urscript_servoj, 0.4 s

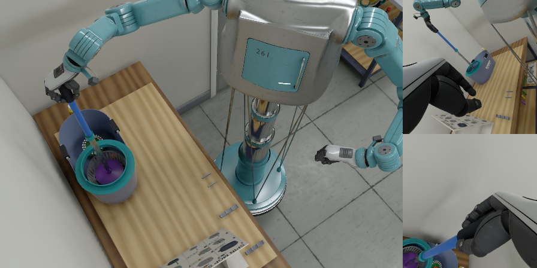R joints 53 63 -20 92 34 -106 56, 459 -560 737, 4 -2 -100, 51 -86 3, 23, tips 14 23 124, 21 58 124, 4 63 125. L joints -5 49 -6 107 102 -75 -76, 299 243 485, 2 -34 -94, -7 94 -34, 2, tips 15 -34 124, 16 -59 125, 6 -44 74. Torso joints 742. Base. Camera 956 50 1775, -43 -16 -89, -31 95 -2
servoj([0.9207, 1.0973, -0.3553, 1.6036, 0.5916, -1.8458, 0.9733]) # right
rq_move(195) # right
set_thumb([0.014, 0.023, 0.124]) # right
set_index([0.021, 0.058, 0.124]) # right
set_middle([0.004, 0.063, 0.125]) # right
servoj([-0.0857, 0.8477, -0.0969, 1.8729, 1.7752, -1.3044, -1.3203]) # left
rq_move(250) # left
set_thumb([0.015, -0.034, 0.124]) # left
set_index([0.016, -0.059, 0.125]) # left
set_middle([0.006, -0.044, 0.074]) # left
set_torso([0.742])
set_base([0.000, 0.000, 0.0000])

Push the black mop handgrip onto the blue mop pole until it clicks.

servoj([1.0446, 1.2055, -0.6285, 1.5947, 0.7357, -1.7430, 1.0902]) # right
rq_move(234) # right
set_thumb([0.016, 0.042, 0.119]) # right
set_index([0.021, 0.051, 0.121]) # right
set_middle([0.004, 0.057, 0.123]) # right
servoj([-0.0752, 0.8444, -0.1051, 1.8704, 1.7702, -1.3051, -1.3139]) # left
rq_move(249) # left
set_thumb([0.015, -0.035, 0.124]) # left
set_index([0.015, -0.059, 0.125]) # left
